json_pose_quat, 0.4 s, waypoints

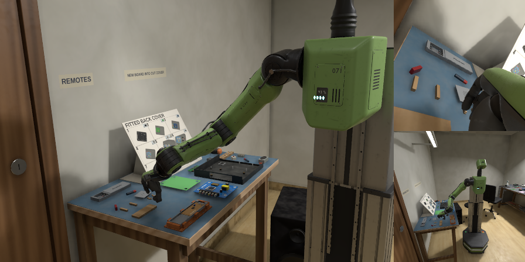R 316 -540 46, -12 -16 -98, -18 -97 18, 22, tips 16 20 106, 17 71 107, 6 44 73, -10 40 65. Base. Camera 1012 341 534, -71 -67 -22, -68 74 -3
{"arm": {"position": [0.316, -0.540, 0.046], "rotation": [0.088, 0.990, -0.096, -0.051], "gripper": 0.022, "thumb": [0.016, 0.020, 0.106], "index": [0.017, 0.071, 0.107], "middle": [0.006, 0.044, 0.073], "ring": [-0.010, 0.040, 0.065]}, "base": [0.000, 0.000, 0.000]}

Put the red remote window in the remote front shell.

{"arm": {"position": [0.400, -0.641, 0.045], "rotation": [0.023, 0.974, -0.225, -0.018], "gripper": 0.021, "thumb": [0.016, 0.021, 0.107], "index": [0.017, 0.073, 0.108], "middle": [0.006, 0.044, 0.074], "ring": [-0.010, 0.040, 0.066]}}
